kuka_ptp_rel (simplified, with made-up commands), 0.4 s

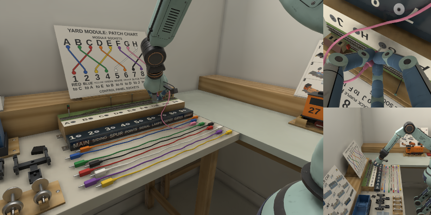R joints 0 36 100 -75 24 -8, 604 -100 94, 44 -39 -81, 31 91 -27, 2, tips 0 -12 146, 1 1 142, -12 8 146. Torso joints 271. Base. Camera -39 349 326, 76 -56 -33, -58 -81 4

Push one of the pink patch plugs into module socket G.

PTP_REL {A1 -0.10, A2 -1.69, A3 1.10, A4 1.36, A5 0.23, A6 -1.41}
GRIP(0.0)
SET_thumb({thumb_x 0.0, thumb_y -3.6, thumb_z 1.8})
SET_index({index_x 4.8, index_y 2.3, index_z 3.0})
SET_middle({middle_x -3.5, middle_y 2.7, middle_z 1.9})
